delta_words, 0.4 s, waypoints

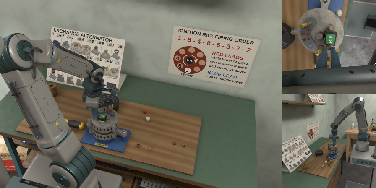R -153 905 874, 0 100 0, -6 0 -100, 8. Base. Camera 1087, 3 67 74, 100 -4 0

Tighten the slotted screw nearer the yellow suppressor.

R right 1 away 5 cw 34 close 8 B500500500
